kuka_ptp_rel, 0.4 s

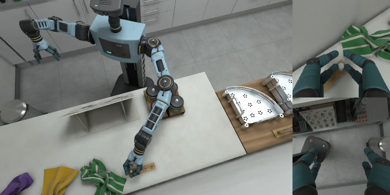R joints 134 113 -91 131 106 -114 90, 288 -405 183, 24 12 -96, 42 -91 -1, 103, tips 19 -60 131, 19 60 132, -19 60 131, -19 -60 131. L joints 94 37 -108 52 -84 27 -81, 777 312 69, 78 -12 -61, -15 -99 0, 11, tips 19 14 131, 19 -14 131, -19 -15 132, -19 15 131. Torso joints 611. Base. Camera 764 413 1087, -39 -13 -91, -29 96 -2

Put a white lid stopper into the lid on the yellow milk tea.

R: PTP_REL {A1 -0.06, A2 -0.03, A3 -0.09, A4 -0.14, A5 -0.10, A6 0.07, A7 -0.13}
R: GRIP(103.8)
L: PTP_REL {A1 3.69, A2 22.84, A3 5.80, A4 25.47, A5 7.72, A6 7.16, A7 -17.76}
